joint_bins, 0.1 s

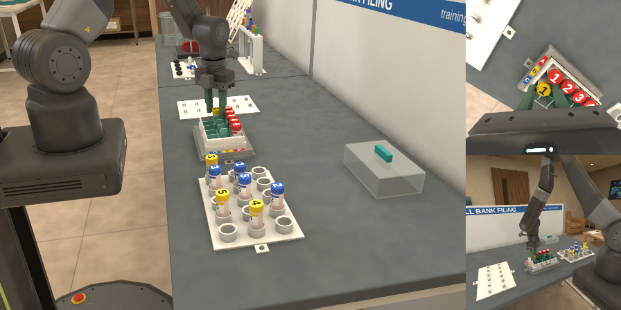R joints -39 46 103 0 31 -6, 423 216 83, 0 0 -100, 71 -70 0, 35. Torso joints 525. Base. Camera 288 -889 502, 14 88 -46, 98 -18 -3

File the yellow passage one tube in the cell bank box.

128 127 128 128 129 128 96 128 128 128 128
